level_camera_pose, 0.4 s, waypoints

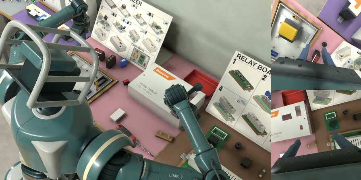R 191 1041 774, 28 91 31, 75 0 -66, 110. L -264 1100 1263, -8 100 5, 36 -2 93, 42. Base. Camera 1214, 0 76 65, 100 0 0
R548760444528591531575500434110 L434775566492600505536498593042 B500500500

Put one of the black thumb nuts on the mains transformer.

L439778577501600501522499598042
